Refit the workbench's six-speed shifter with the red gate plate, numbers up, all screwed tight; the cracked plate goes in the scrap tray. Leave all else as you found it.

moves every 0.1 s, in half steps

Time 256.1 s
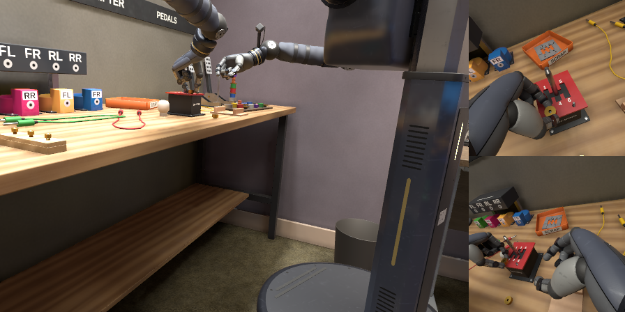C513 R489500557467558425408500540017t515524625i515569626m506543574r490541566l479539559e607476587 L465513521512594532593500463005t518467624i515439625m507455563r490457556l478458551e457449422

hold
L497500492
L497500492t499473488i505527487
R499498497 Lt499490497i502510497
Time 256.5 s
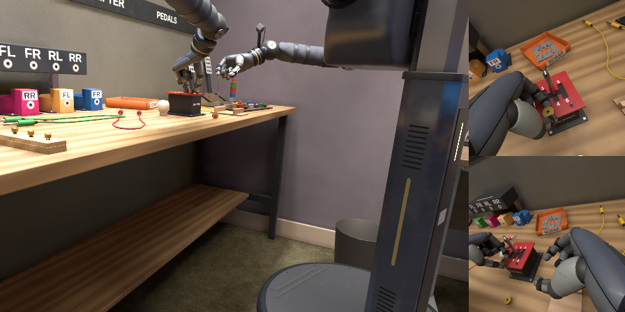C513 R489500557467557425408500540017t515524625i515569626m506543574r490541566l479539559e608476587 L465513522513594532592500461004t516467624i516440625m507455562r490457556l478458551e457449422

Lt500501500i500499500
R499500497 Lt500502500i499498500
Lt499503500i499497500
Lt499503500i499497500
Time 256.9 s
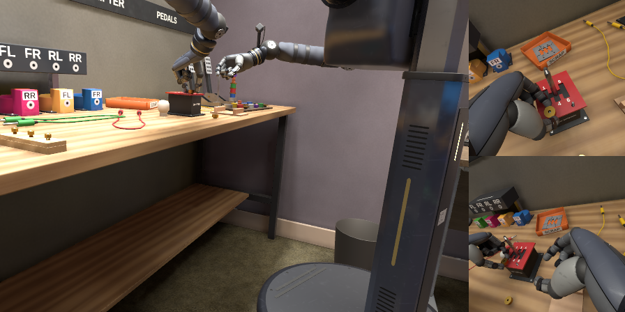C513 R489500557467558425408500540017t515524625i515569626m506543574r490541566l479539559e607476587 L465513522513594532592500461009t517470624i516436625m507455562r490457556l478458551e457449422

Lt499505500i500495500m500501505r500502503l500501504
R502500501 L500500500t499504500i500496500m500501504r500501503l500501503
Lt499502500i500498500m500501508r500502507l501502506
Lm500500506r500500504l501500503
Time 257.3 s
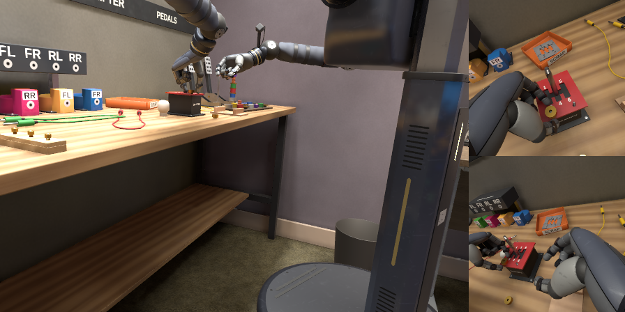C513 R489500557467558425408500540017t515524625i515569626m506543574r490541566l479539559e607476587 L465513521513594531592500462015t516474624i515432625m507456567r490459560l478460554e457449422

Lm500500503r500500504l500500503
Lm500500502r500500502l500500502
Lm500500502r500500502
Lm500500503
L502500501r500500501l501500501
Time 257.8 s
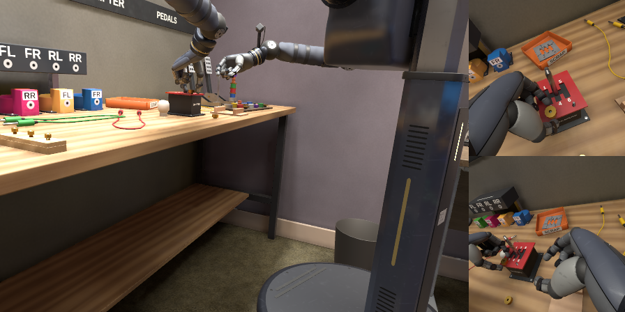C513 R489500557467558425408500540017t515524625i515569626m506543574r490541566l479539559e607476587 L465513521513594531592500462015t515474624i515432625m507456573r490459564l478460558e457449422

Lr500501501e499490504
hold
L500500500r500501501l500501501
hold
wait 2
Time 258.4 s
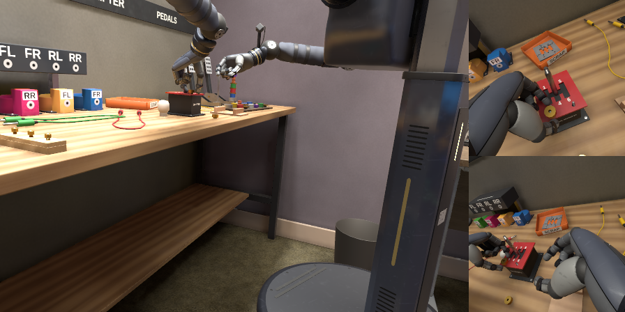C513 R489500557467558425408500540017t515524625i515569626m506543574r490541566l479539559e607476587 L465513521513594531592500462015t515474624i515432625m507456574r490460566l478461560e457448422

L501500498500486500500
L503500499500472500500
L503500499500468500500
L502500501500468500500
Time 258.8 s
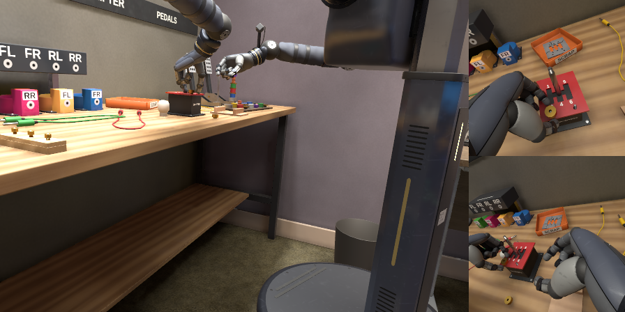C513 R489500557467558425408500540017t515524625i515569626m506543574r490541566l479539559e607476587 L465513521508594533597500478015t515474624i515432625m507456574r490460566l478461560e456449427

L502500501500466500500
L504500501500466500500
L504500501500468500500
L502500501500468500500e501504541
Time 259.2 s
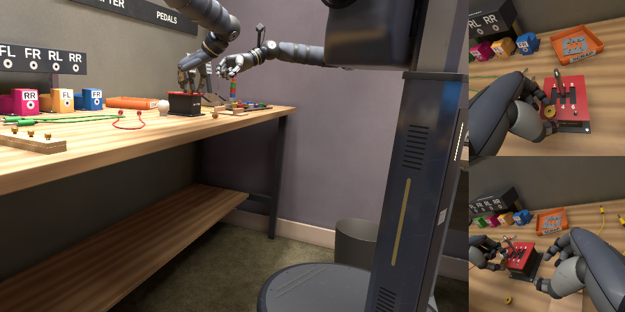C513 R489500557467558425408500540017t515524625i515569626m506543574r490541566l479539559e607476587 L465513522499594534600500503015t515474624i515432625m507456574r490460566l478461560e456451435

L502500501500466500500
L503500499498466499500
L502500501498468499500
L502500501499468502500
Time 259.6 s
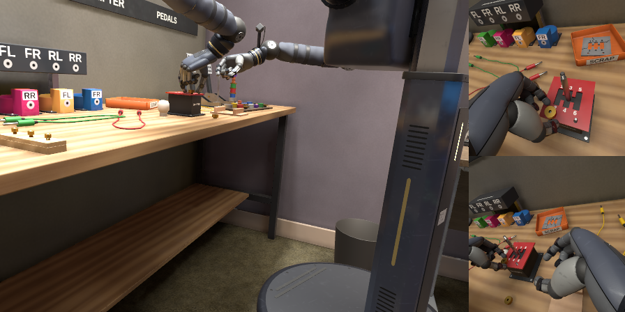C513 R489500557467558425408500540017t515524625i515569626m506543574r490541566l479539559e607476587 L465513521491594533596500528015t515474624i515432625m507456574r490460566l478461560e457453444

L504500501499468502500e508508541
L504500501500470500500
L502500501500480500500
hold
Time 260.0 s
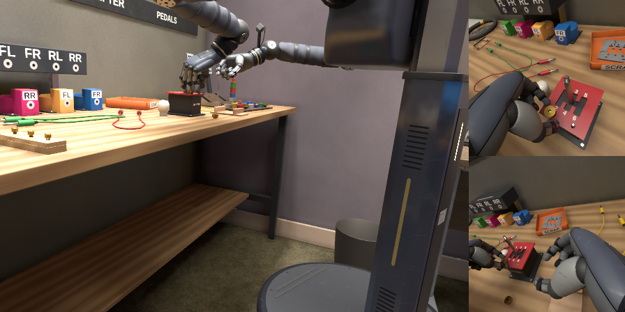C513 R489500557467558425408500540017t515524625i515569626m506543574r490541566l479539559e607476587 L465513522484594530588500547015t515474624i515432625m507456574r490460566l478461560e458455451

hold
hold
hold
hold
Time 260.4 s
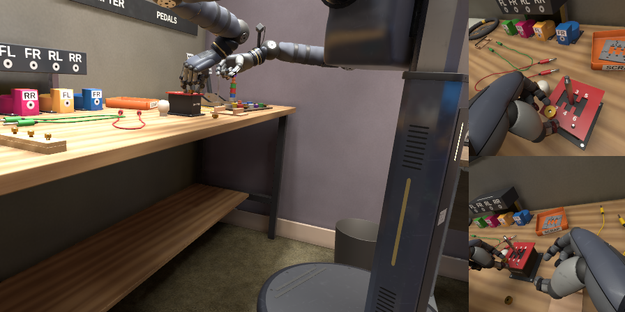C513 R489500557467558425408500540017t515524625i515569626m506543574r490541566l479539559e607476587 L465513522483594530588500548015t515474624i515432625m507456574r490460566l478461560e458455452

Lt500497500i500503500
Lt500495500i500504500
Li500505500
Lt500496500i500505500
